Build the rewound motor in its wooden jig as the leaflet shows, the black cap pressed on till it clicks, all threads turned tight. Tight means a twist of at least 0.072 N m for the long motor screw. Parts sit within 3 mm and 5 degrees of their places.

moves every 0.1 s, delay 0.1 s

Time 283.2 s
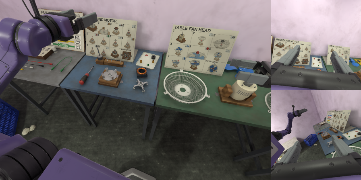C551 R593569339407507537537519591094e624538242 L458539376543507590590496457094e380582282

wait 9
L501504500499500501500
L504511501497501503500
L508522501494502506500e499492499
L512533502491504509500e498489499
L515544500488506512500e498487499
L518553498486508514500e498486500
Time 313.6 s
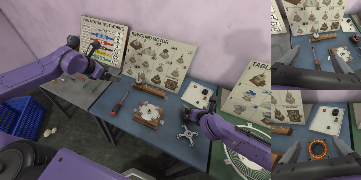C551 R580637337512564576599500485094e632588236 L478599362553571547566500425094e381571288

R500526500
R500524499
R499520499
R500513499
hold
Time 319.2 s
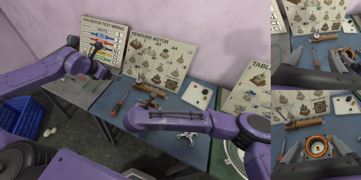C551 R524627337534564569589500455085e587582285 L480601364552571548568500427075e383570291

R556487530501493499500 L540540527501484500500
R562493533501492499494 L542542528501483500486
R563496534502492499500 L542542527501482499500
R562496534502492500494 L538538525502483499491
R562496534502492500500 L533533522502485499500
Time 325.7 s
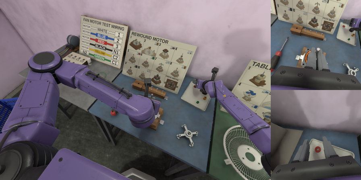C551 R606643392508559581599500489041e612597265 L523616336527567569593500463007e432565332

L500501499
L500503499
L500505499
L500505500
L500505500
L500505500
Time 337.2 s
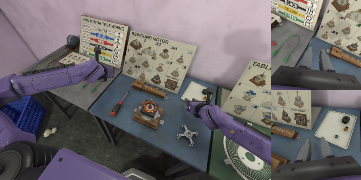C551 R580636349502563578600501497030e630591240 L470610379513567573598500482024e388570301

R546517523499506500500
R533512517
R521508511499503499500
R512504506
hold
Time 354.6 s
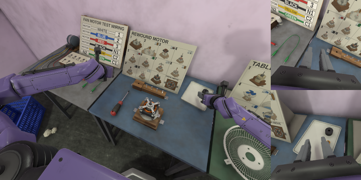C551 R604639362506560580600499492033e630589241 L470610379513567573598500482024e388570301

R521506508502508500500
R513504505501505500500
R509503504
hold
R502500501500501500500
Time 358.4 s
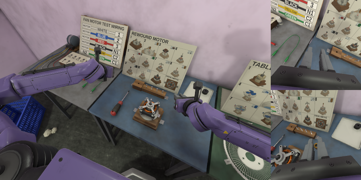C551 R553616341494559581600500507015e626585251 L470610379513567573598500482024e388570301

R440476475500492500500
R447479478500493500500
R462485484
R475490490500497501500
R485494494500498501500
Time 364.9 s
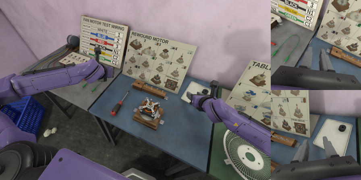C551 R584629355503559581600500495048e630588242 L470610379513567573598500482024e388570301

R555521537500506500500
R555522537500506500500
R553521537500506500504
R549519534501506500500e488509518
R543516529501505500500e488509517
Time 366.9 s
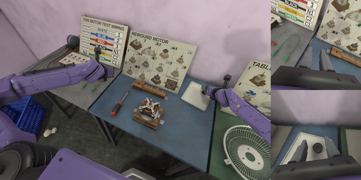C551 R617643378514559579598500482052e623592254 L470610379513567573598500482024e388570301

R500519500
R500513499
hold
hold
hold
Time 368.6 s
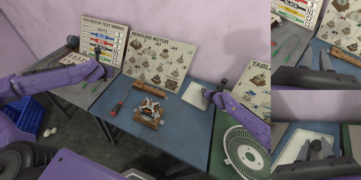C551 R617649378514559579598500482033e621595254 L470610379513567573598500482024e388570301

R478464488501498500500
R461468478500495500500
R447472471500493500500
R442475467500492500500e511494482
R440476466500492500500
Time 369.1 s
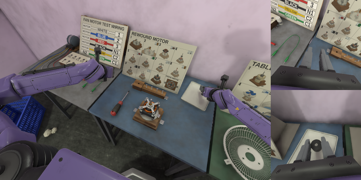C551 R607638373511559580599500486033e626590250 L470610379513567573598500482024e388570301

R440477466500493500500
R439477467499493500500
R439477467499492500500
R439476467499492500500
R439477466500492500500
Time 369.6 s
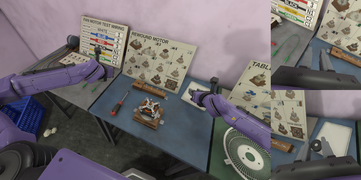C551 R582628359503559581600500496033e628588246 L470610379513567573598500482024e388570301

R439477466500492500500e497495509
R439477466500492501500e495497512
R439476466500492501500e492496517
R439476466500493500500e490494522
R439477466499493500500
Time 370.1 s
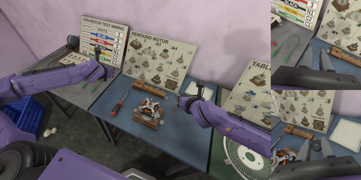C551 R557618344494558581600500508033e627585249 L470610379513567573598500482024e388570301

R441477467499493500500
R447480471499493500500
R457484476500494500500
R470489483500496500500
R481493488
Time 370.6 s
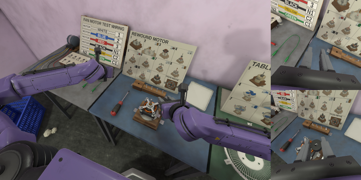C551 R534609331486559580599500517033e621581260 L470610379513567573598500482024e388570301

R488495492500498500500
R491496494
R493497497
hold
hold
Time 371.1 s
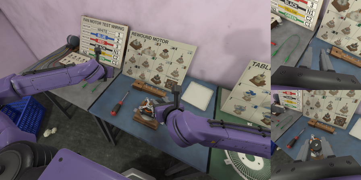C551 R528607328484559579598500520033e618580264 L470610379513567573598500482024e388570301

hold
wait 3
R501500499
hold
hold
hold
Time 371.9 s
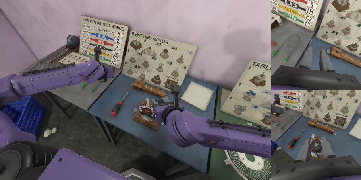C551 R528607328484559579598500520033e618579264 L470610379513567573598500482024e388570301

hold
R494500511
R488500520
R484501527
R485501525
R490502516
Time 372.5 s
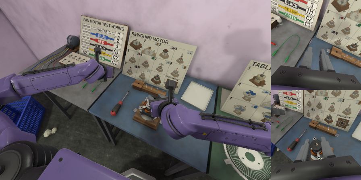C551 R524607334484559579598500520033e615580268 L470610379513567573598500482024e388570301

R495503507
R499504501
R500505500
R500505500
R500506500
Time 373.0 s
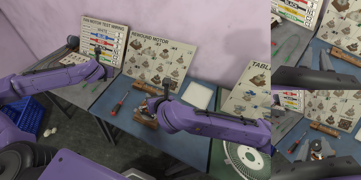C551 R522609337484559579598500520033e612580271 L470610379513567573598500482024e388570301

R500504500
hold
hold
hold
R500509500
R500517500e499513498
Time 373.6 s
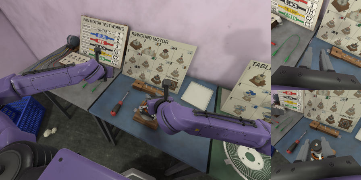C551 R522610337484559579598500520033e612581270 L470610379513567573598500482024e388570301

R500523500
R500522500
R500517499
R500511499
R500508499
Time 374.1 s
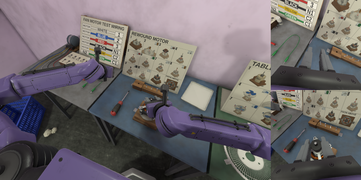C551 R522617337484559579598500520033e612586270 L470610379513567573598500482024e388570301

R500506500
R500504500
R500504500
hold
hold
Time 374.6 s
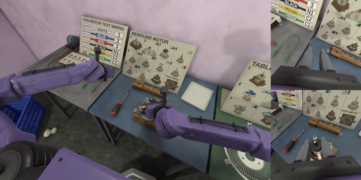C551 R522619337484558580598500520033e612587269 L470610379513567573598500482024e388570301

R500503500
R500502500
R499502500
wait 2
R500502499
hold
R501502499
R501502500
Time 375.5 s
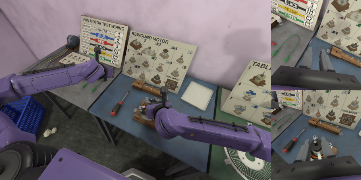C551 R522619337484558580598500520033e612587269 L470610379513567573598500482024e388570301

hold
R501499502
hold
R499500502
R499500501
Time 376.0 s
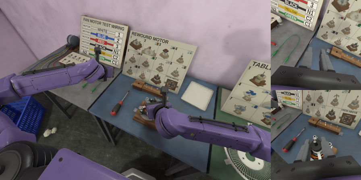C551 R523619337484559579598500520033e612587269 L470610379513567573598500482024e388570301

R498500500
hold
R499500498
R500500498
R501500498
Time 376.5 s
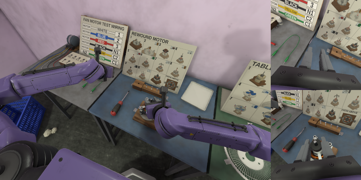C551 R522619337484559579598500520033e611587270 L470610379513567573598500482024e388570301

R502500499
R502500500
R502500501
R501501501
R500502501
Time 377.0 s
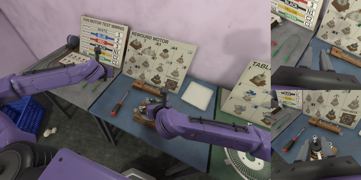C551 R523619336484559579598500520033e612587269 L470610379513567573598500482024e388570301

hold
hold
hold
hold
R500502500
R500505500
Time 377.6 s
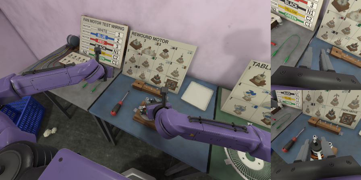C551 R523620337484559579598500520033e612587269 L470610379513567573598500482024e388570301

R500507500
R500508500
R500507500
R501509500
hold
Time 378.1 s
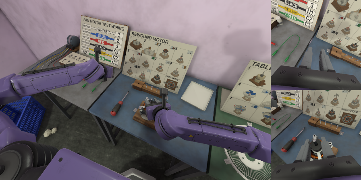C551 R522621337484558580598500520033e612588269 L470610379513567573598500482024e388570301

R501508501
R501506501
R501503501
R501502501
hold
hold
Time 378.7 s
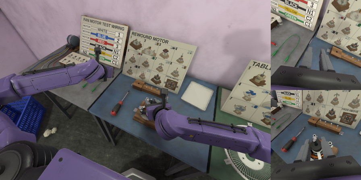C551 R523621337484558580598500520033e612588269 L470610379513567573598500482024e388570301

hold
R500500500500500500500
hold
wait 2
R500500500500500500513
hold
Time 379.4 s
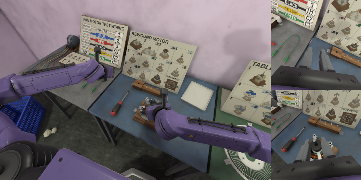C551 R522621337484558579598500520033e612588269 L470610379513567573598500482024e388570301

hold
hold
R501497497 L503502500498499500500
R502488490 L511506501495496499500
R508480483499501500500 L521511502490492499500
R519475478499503500500 L531517503486489498500
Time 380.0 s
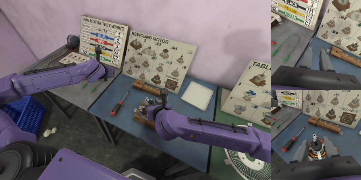C551 R523620336484559579598500520046e612587269 L471611379513568572599499483024e389570302

R534478479498505500500 L537520503483487498500
R550485487498508500500 L540522503482486497500
R562492496497511500500 L541521503481485497500
R568496502497513500500 L541521503481485497500
R570497505497514500500 L541521503481485497500
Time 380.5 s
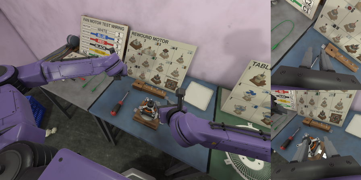C551 R537612329490560579599501513046e622581259 L485619380504583556600494502024e405567319

R570498505497513500500e523497455 L540521502481486497500
R571497505497513500500 L540521502481486496500
R571498504497513500500 L541521502481486496500
R570498504497513500500 L542520502481485496497
R568498503497513500500 L542520502481485497500
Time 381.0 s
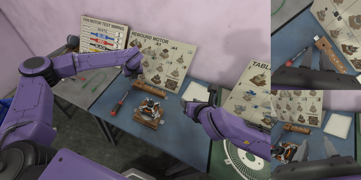C551 R566611331504564577600501494046e632579240 L502628382498595531597493525024e427568330

R562498503497512500500 L540519502482486497500
R550498502498510499500 L537517502484487497500
R536498502499507499500 L530514502487489497500
R523498501499505500500 L522510501491492498500
R514499501499503500500 L514506501494495498500
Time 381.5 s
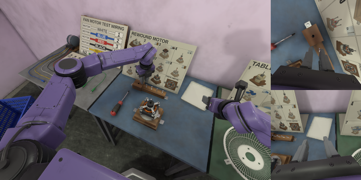C551 R590610332516566573598500478046e635576228 L518635382499600505589499545021e449573334

hold
L503501500
hold
R500500500
hold
L499500500500500500497
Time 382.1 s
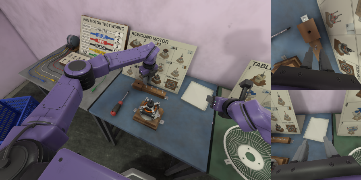C551 R593610333518567572597500476046e636575227 L522637383500600500587500549021e454574334

L499505501
L499511501
L499515501
L500515500
L500511499
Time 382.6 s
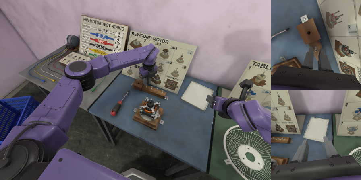C551 R593610333518567572597500476046e636575227 L522640383500600500587500549018e455576334

hold
hold
L500500500500500500482
hold
hold
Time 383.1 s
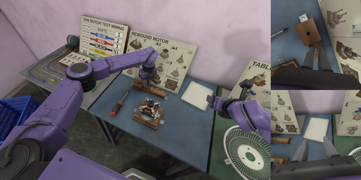C551 R593610333518567572597500476046e636575227 L522642383500600500587500549008e455577333

hold
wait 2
L500487500
L500473500
L500457500
L500449496500498500500
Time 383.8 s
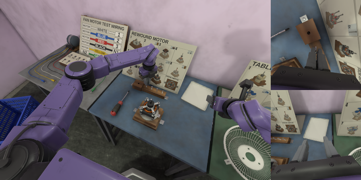C551 R593610333518567572597500476046e636576227 L522638383500600500587500549008e454575333

L503447483500489500500
L506449467500479500500e487480501
L509452453500472501500
L510454447499468501500
L511455445499467500500
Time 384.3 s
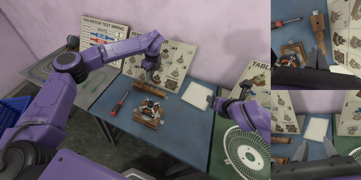C551 R593610333518567572597500476046e636576227 L524617372500600501574499567008e450566334

L511456445499467500500
L510459443499467500500
L508465440499467501500
L504482436499467500500
L499500434499467500500
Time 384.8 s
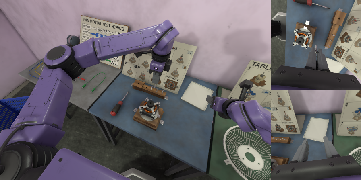C551 R593611333518567572597500476046e636576227 L528600349500600501535499594008e447560333

L494520437499467500500
L492530443499468500500
L493533458499477500500
L495530474499487500500
L498521488
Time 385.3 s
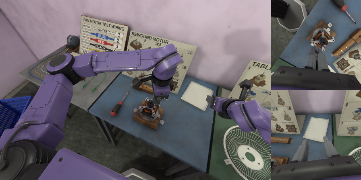C551 R593610333518567572597500476046e636576227 L526608326500600501494499600008e444568334

hold
hold
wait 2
L500500499500498500500
L500501500500487500500
L500503500500477500500
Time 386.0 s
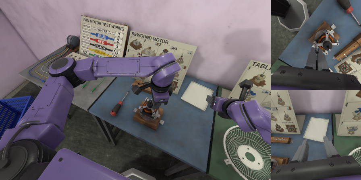C551 R593611333518567572597500476046e636576227 L526612324500600500491500600008e444572334

L500505500500478500500
L500506500
L500507500
L500507500
L500508500
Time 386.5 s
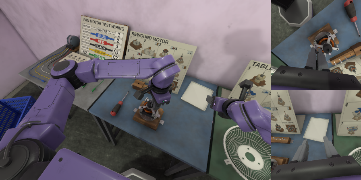C551 R593611333518567572597500476046e636576227 L526614324500600500470500595008e444574334

L500508500
L500507500
L500507500
L500507500
L500507500
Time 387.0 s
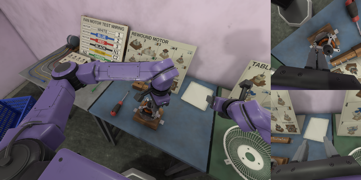C551 R593611333518567572597500476046e636576227 L526617324500600500470500595008e444576334

L500507500
L500507500
L500508500
L500508500
L500508500
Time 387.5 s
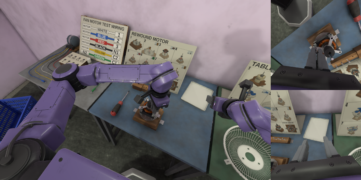C551 R593611333518567572597500476046e636576227 L526620324500600500470500595008e444578333

L500507500
L500507500
L500507499
L500508499
L500507500
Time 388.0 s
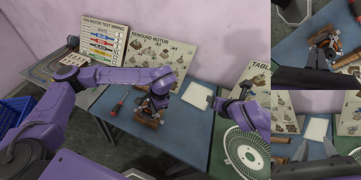C551 R593611333518567572597500476046e636576227 L526623324500600500470500595008e443580333

L500506500
hold
hold
L500500500500524500500
L500501500500549500500
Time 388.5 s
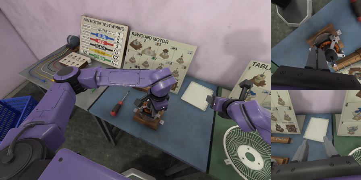C551 R593610333518567572597500476046e636576227 L526626324500600500470500595008e443581333

L500501500500569500500e498484502
L500501500500575500500
L500501500500576500500
L500501500500576500500
L500501501500576500500
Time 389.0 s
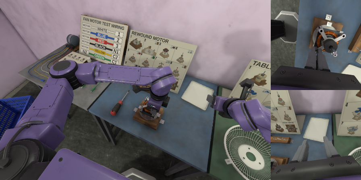C551 R593609333518567572597500476046e636575227 L526624324500600500552500585008e443573334

L500501501500576500500
L500501501500577500500
L500501501500577500500
L500501501500577499500e501486499
L501501501500576499500
